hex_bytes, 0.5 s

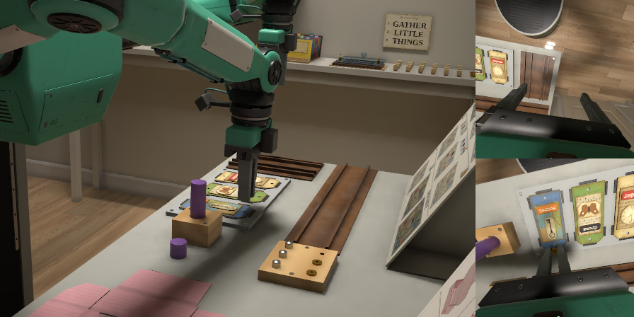R 31 350 967, 0 100 0, 34 0 94, 13. L 90 227 1343, 0 100 0, 34 0 94, 110. Base. Camera 393, 1 29 96, 100 -5 0

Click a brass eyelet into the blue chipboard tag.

80E7F584D800800800FFF8057F3800800800800000800800800
